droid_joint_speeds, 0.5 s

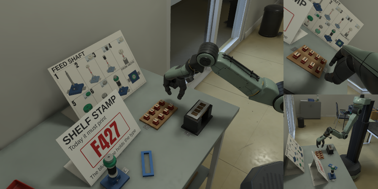R joints -1 24 100 -15 -90 21, 702 -23 79, 0 0 -100, 91 -41 0, 18, tips 19 30 149, 20 82 150, 8 53 90, -13 48 80. Torso joints 591. Camera 584 774 749, 25 -73 -64, -96 -27 -7

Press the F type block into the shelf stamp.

[-0.07, 0.01, -0.18, -0.04, 0.16, 0.11, 0.85, 0.000, 0.000, 0.000, 0.000, 0.000, 0.000, 0.000, 0.000, 0.000, 0.000, 0.000, 0.000, 0.000]
